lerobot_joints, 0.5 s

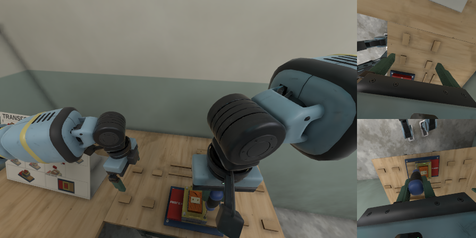R joints 140 28 -99 132 111 -78 102, 306 -82 243, 0 -1 -100, 3 100 -1, 29. L joints 110 44 -93 118 86 -87 -24, 425 175 132, 1 0 -100, 99 -15 0, 106. Torso joints 439. Head 0 38. Camera 182 0 563, 79 0 -62, 0 -100 0
{"right_j1.pos": 139.7, "right_j2.pos": 28.2, "right_j3.pos": -99.3, "right_j4.pos": 132.2, "right_j5.pos": 110.5, "right_j6.pos": -77.7, "right_j7.pos": 101.8, "right_grip.pos": 26, "left_j1.pos": 110.0, "left_j2.pos": 43.9, "left_j3.pos": -92.6, "left_j4.pos": 118.2, "left_j5.pos": 85.6, "left_j6.pos": -87.1, "left_j7.pos": -24.3, "left_grip.pos": 97, "t1.pos": 438.6, "pan.pos": 0.0, "tilt.pos": 38.1}

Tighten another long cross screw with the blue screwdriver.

{"right_j1.pos": 139.5, "right_j2.pos": 28.2, "right_j3.pos": -97.5, "right_j4.pos": 131.8, "right_j5.pos": 111.4, "right_j6.pos": -79.6, "right_j7.pos": 93.1, "right_grip.pos": 0, "left_j1.pos": 110.0, "left_j2.pos": 43.9, "left_j3.pos": -92.6, "left_j4.pos": 118.2, "left_j5.pos": 85.6, "left_j6.pos": -87.1, "left_j7.pos": -24.4, "left_grip.pos": 97, "t1.pos": 438.4, "pan.pos": 0.0, "tilt.pos": 38.1}
